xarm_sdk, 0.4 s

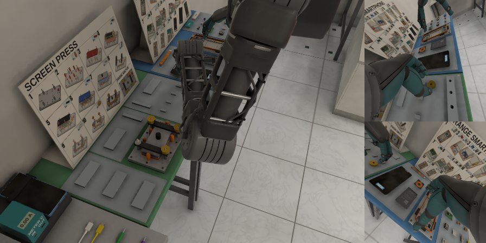R 158 -339 91, 0 0 -100, 100 0 0, 96, tips 15 -12 123, 21 106 124, 4 106 125, -13 107 122. L 237 -107 47, 0 0 -100, -33 94 0, 37, tips 15 -21 124, 23 -72 126, 7 -73 126, -10 -40 66. Base. Camera 83 781 801, 13 -67 -73, -98 -21 2
right.set_servo_cartesian([157.8, -339.0, 90.9, -179.8, -0.1, 90.0])
right.set_gripper_position(850)
right.move_thumb(15.0, -12.1, 123.1)
right.move_index(21.1, 105.7, 124.2)
right.move_middle(4.0, 106.4, 125.3)
right.move_ring(-12.5, 106.7, 121.6)
left.set_servo_cartesian([236.7, -107.0, 46.8, 179.9, -0.2, -160.6])
left.set_gripper_position(324)
left.move_thumb(14.8, -21.0, 124.4)
left.move_index(23.3, -72.4, 125.7)
left.move_middle(6.5, -72.7, 125.7)
left.move_ring(-10.2, -40.2, 66.0)
base.move(0.0, 0.0, 0.0)

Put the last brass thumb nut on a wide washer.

right.set_servo_cartesian([157.9, -339.3, 91.0, -179.8, -0.1, 90.0])
right.move_thumb(14.9, -12.0, 123.1)
right.move_index(21.1, 105.6, 124.3)
right.move_ring(-12.6, 106.7, 121.6)
left.set_servo_cartesian([236.4, -106.3, 35.4, 180.0, -0.3, -160.5])
left.set_gripper_position(321)
left.move_thumb(15.0, -20.9, 124.4)
left.move_middle(6.5, -72.8, 125.6)
left.move_ring(-10.2, -40.1, 65.3)
